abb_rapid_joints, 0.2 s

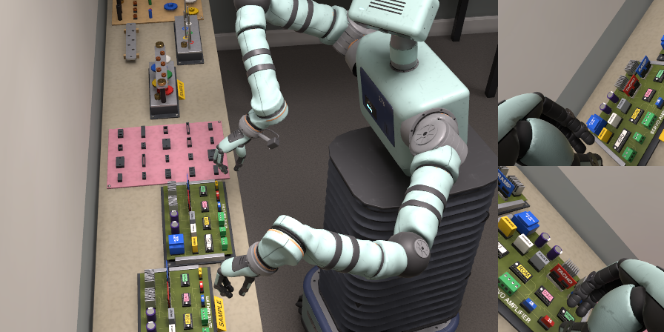R joints 125 39 -107 112 -134 83 -87, 497 -22 938, 0 0 -100, 98 -19 0, 14, tips 13 26 104, 20 53 105, 5 53 105. L joints 62 65 -13 71 109 -102 14, 617 417 1024, 0 0 -100, -90 44 0, 10, tips 13 -28 105, 18 -51 105, 4 -51 106. Torso joints 194. Base. Camera 868 1273 2160, -23 -71 -67, -95 31 0
T_ROB_R: MoveAbsJ [125.0,38.6,-107.1,112.4,-133.9,82.7,-86.7], vmax, fine, tool0;
T_ROB_R: g_MoveTo 14.3;
T_ROB_R: Set_thumb [12.8,25.9,104.3];
T_ROB_R: Set_index [20.2,52.8,104.8];
T_ROB_R: Set_middle [5.4,52.8,104.9];
T_ROB_L: MoveAbsJ [62.5,65.4,-12.6,70.7,108.8,-101.7,13.9], vmax, fine, tool0;
T_ROB_L: g_MoveTo 10.2;
T_ROB_L: Set_thumb [12.8,-28.0,104.7];
T_ROB_L: Set_index [17.8,-50.6,105.2];
T_ROB_L: Set_middle [3.6,-51.0,105.5];
Set_torso [193.6];
Set_base [0.0,0.0,0.0];

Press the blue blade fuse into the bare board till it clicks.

T_ROB_R: MoveAbsJ [127.1,40.6,-106.6,116.2,-132.7,84.3,-86.5], vmax, fine, tool0;
T_ROB_R: g_MoveTo 42.3;
T_ROB_R: Set_thumb [12.8,10.9,104.3];
T_ROB_R: Set_index [20.2,67.8,104.8];
T_ROB_R: Set_middle [5.4,67.8,104.9];
T_ROB_L: g_MoveTo 10.1;
T_ROB_L: Set_index [17.7,-50.9,105.8];
T_ROB_L: Set_middle [3.6,-51.1,105.6];
